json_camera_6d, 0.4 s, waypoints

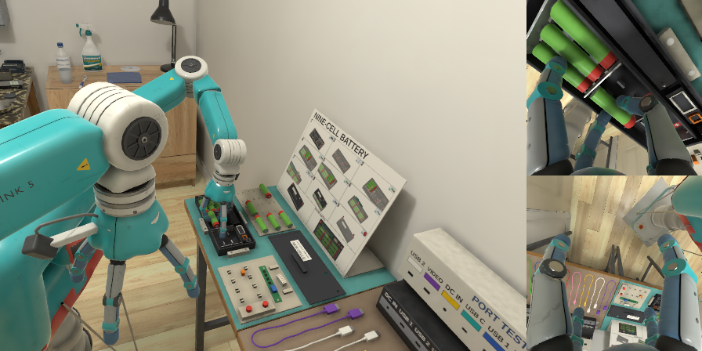R -159 133 454, -11 84 53, 6 -53 85, 126, tips 0 -73 123, 72 0 123, 0 72 123, -72 0 123. L -140 121 1044, -25 85 46, 88 1 47, 13, tips 0 13 123, 76 0 121, 0 -14 123, -76 0 121. Base. Camera 699, 11 -84 -53
{"right": {"position": [-0.159, 0.133, 0.454], "rotation": [-0.992, -0.128, -0.006, 0.063, -0.526, 0.848], "gripper": 0.126, "thumb": [0.000, -0.073, 0.123], "index": [0.072, 0.000, 0.123], "middle": [0.000, 0.072, 0.123], "ring": [-0.072, 0.000, 0.123]}, "left": {"position": [-0.140, 0.121, 1.044], "rotation": [-0.392, -0.524, 0.756, 0.885, 0.010, 0.466], "gripper": 0.013, "thumb": [0.000, 0.013, 0.123], "index": [0.076, 0.000, 0.121], "middle": [0.000, -0.014, 0.123], "ring": [-0.076, 0.000, 0.121]}, "base": [0.000, 0.000, 0.000]}

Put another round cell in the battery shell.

{"right": {"position": [-0.160, 0.132, 0.455], "rotation": [-0.992, -0.127, -0.006, 0.062, -0.525, 0.849], "gripper": 0.126, "thumb": [0.000, -0.073, 0.123], "index": [0.072, 0.000, 0.123], "middle": [0.000, 0.072, 0.123], "ring": [-0.072, 0.000, 0.123]}, "left": {"position": [-0.139, 0.121, 1.041], "rotation": [-0.392, -0.527, 0.754, 0.884, 0.011, 0.467], "gripper": 0.017, "thumb": [0.000, 0.015, 0.123], "index": [0.075, 0.000, 0.122], "middle": [0.000, -0.016, 0.123], "ring": [-0.076, 0.000, 0.122]}, "base": [0.000, 0.000, 0.000]}
